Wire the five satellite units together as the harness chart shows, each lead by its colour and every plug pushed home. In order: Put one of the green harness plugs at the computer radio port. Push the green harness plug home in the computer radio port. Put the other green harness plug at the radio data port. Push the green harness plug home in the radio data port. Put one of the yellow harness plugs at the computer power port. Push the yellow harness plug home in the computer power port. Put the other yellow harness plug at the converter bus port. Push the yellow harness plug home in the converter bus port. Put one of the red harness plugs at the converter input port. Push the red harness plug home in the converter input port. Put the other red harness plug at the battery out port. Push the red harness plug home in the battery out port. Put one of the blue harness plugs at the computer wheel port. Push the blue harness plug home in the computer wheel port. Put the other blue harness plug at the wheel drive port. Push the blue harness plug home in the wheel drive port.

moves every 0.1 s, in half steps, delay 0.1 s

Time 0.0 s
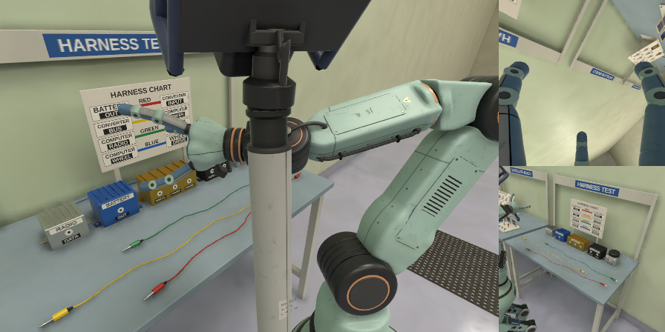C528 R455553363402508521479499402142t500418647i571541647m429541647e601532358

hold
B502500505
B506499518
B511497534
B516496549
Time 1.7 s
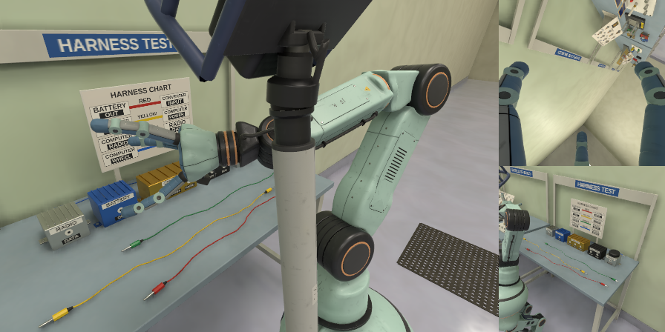C528 R450553344402508484516499401142t500418647i571541647m429541647e589532393

hold
hold
R500504500
R500516500e500514500
R500530500e498532502
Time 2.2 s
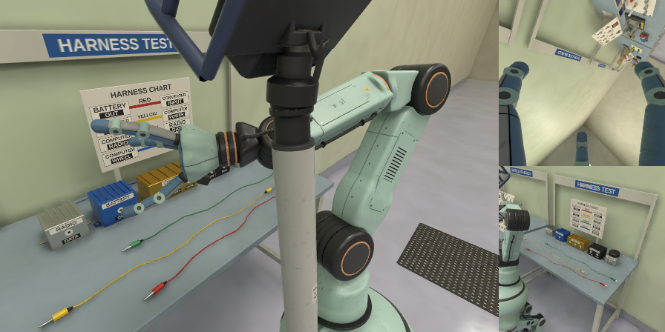C528 R450554344402508484516499401142t500418647i571541647m429541647e589531393

R500540500e498542504
R500540500e498542504
R500530500e498532504
Re498514504
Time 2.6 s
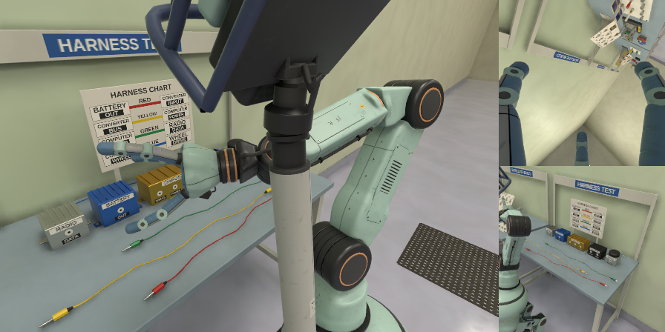C528 R450562344402508484516499401142t500418647i571541647m429541647e588539393

hold
hold
R500502500
hold
Rt500504500i497498500m503498500
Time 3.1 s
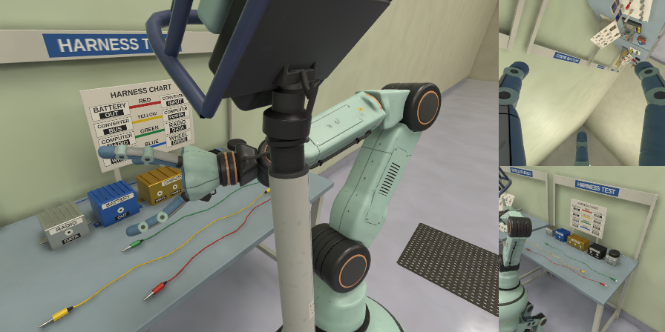C528 R450563344402508484516499401142t500418647i571541647m429541647e588541394

Rt500510502i489494503m511494503
Rt500532507i477487506m523487506
Rt500534506i477487505m523487505
Rt500535503i477487503m523487503
Rt500539494i479488500m521488500
